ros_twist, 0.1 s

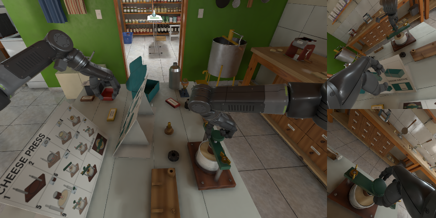R 468 -266 211, 0 -1 -100, 4 -100 1, 57, tips 15 11 124, 24 83 126, 6 83 125, -10 40 65, -22 39 59. L 602 162 337, 0 0 -100, -20 98 0, 31, tips 15 -24 124, 23 -70 125, 6 -70 125, -10 -40 66, -22 -40 59. Base. Camera 82 -9 666, 78 -8 -62, -10 -99 0

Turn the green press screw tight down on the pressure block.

right_twist: {linear: {x: -0.015, y: -0.050, z: 0.117}, angular: {x: 0.00, y: 0.01, z: 0.35}}
right_gripper: {position: 0.056}
right_thumb: {thumb_x: 0.000, thumb_y: 0.000, thumb_z: 0.000}
right_index: {index_x: 0.000, index_y: 0.000, index_z: 0.000}
right_middle: {middle_x: 0.000, middle_y: 0.000, middle_z: 0.000}
right_ring: {ring_x: 0.000, ring_y: 0.000, ring_z: 0.000}
right_little: {little_x: 0.000, little_y: 0.000, little_z: 0.000}
left_twist: {linear: {x: 0.000, y: 0.000, z: 0.000}, angular: {x: 0.00, y: 0.00, z: 0.00}}
left_gripper: {position: 0.031}
left_thumb: {thumb_x: 0.000, thumb_y: 0.000, thumb_z: 0.000}
left_index: {index_x: 0.000, index_y: 0.000, index_z: 0.000}
left_middle: {middle_x: 0.000, middle_y: 0.000, middle_z: 0.000}
left_ring: {ring_x: 0.000, ring_y: 0.000, ring_z: 0.000}
left_little: {little_x: 0.000, little_y: 0.000, little_z: 0.000}
cmd_vel: {linear: {x: 0.000, y: 0.000}, angular: {z: 0.00}}
